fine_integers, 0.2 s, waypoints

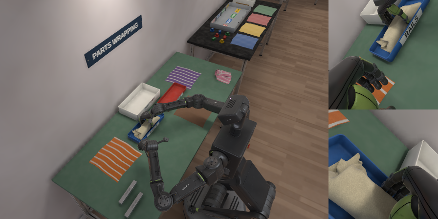R 653 6 35, 0 0 -100, 99 16 0, 59, tips 9 -2 124, 21 72 125, 4 72 126, -13 72 122, -28 70 110. L 464 240 129, -1 0 -100, -86 50 1, 38, tips 15 -20 124, 21 -73 125, 4 -73 125, -12 -74 121, -27 -76 109. Base. Camera -80 890 1407, 37 -58 -73, -85 -53 -1
65252,609,3507,-20329,-23950,-89,5898,877,-192,12359,2111,7241,12526,378,7172,12560,-1271,7200,12155,-2794,6999,10951,46407,23986,12929,15636,-27210,-77,3833,1484,-2008,12424,2110,-7348,12537,404,-7333,12514,-1218,-7385,12136,-2734,-7580,10928,0,0,0

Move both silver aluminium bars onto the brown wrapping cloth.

65201,607,5035,-20197,-24039,-40,5830,817,-144,12355,2113,7334,12578,395,7164,12541,-1299,7179,12177,-2786,7013,10950,46379,23989,12976,15427,-27310,-45,3850,1481,-1941,12439,2107,-7319,12542,435,-7298,12499,-1215,-7391,12132,-2718,-7544,10905,-38,-1,0
